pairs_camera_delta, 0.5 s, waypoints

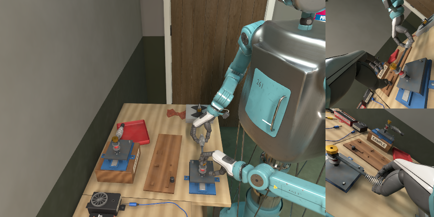R 183 146 1143, 11 94 32, -99 6 16, 22, tips 15 29 125, 24 66 125, 7 65 125. L 172 228 943, -47 52 71, 55 80 -22, 32, tips 16 -23 124, 24 -71 125, 6 -71 125. Base. Camera 825, -3 -85 -53

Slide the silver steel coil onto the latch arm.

R: position x=-2 y=+10 z=-16 rotation rx=+0.0 ry=-0.2 rz=-0.2 grip=-15 thumb thumb_x=+0 thumb_y=+13 thumb_z=-3 index index_x=+0 index_y=-5 index_z=-1 middle middle_x=+0 middle_y=-8 middle_z=-3 | L: position x=+0 y=+0 z=+0 grip=-1 thumb thumb_x=+0 thumb_y=+0 thumb_z=+0 index index_x=+0 index_y=+1 index_z=+0 middle middle_x=+0 middle_y=+0 middle_z=+0
